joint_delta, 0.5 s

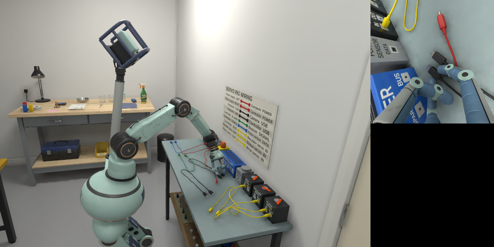R joints -20 50 82 -52 54 -54, 578 59 20, 20 -56 -80, -27 76 -60, 30, tips 0 28 103, 18 10 147, -17 10 147. Torso joints 266. Base. Camera -16 -1162 795, 25 92 -32, 97 -25 3

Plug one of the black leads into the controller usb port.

R500502501499499502478t500500500i487495496m515494495 B500500500
